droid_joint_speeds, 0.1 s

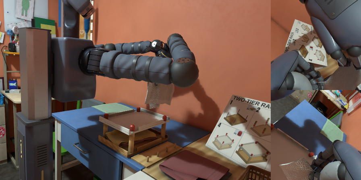R joints 79 78 -55 122 123 -88 -41, 357 -267 301, 0 -8 -100, 0 100 -8, 0, tips 14 36 125, 20 52 125, 4 51 127, -13 49 123, -28 50 110. L joints 100 -12 -85 60 110 -58 -20, 479 -269 304, 0 -8 -100, -1 100 -8, 0, tips 15 -34 124, 22 -48 125, 4 -46 125, -13 -47 122, -28 -49 109. Torso joints 671. Base. Camera -394 -874 432, 70 69 -18, 71 -70 7

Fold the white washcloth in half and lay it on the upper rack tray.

[0.00, -0.01, 0.00, 0.00, 0.00, 0.00, 0.01, 1.00, 0.000, 0.000, 0.000, 0.000, 0.000, 0.000, 0.000, 0.000, 0.000, 0.000, 0.000, 0.000, 0.000, 0.000, 0.000, 0.00, 0.01, 0.00, 0.01, 0.00, 0.00, 0.00, 1.00, 0.000, 0.000, 0.000, 0.000, 0.000, 0.000, 0.000, 0.000, 0.000, 0.000, 0.000, 0.000, 0.000, 0.000, 0.000, 0.000, 0.000, 0.000, 0.00]
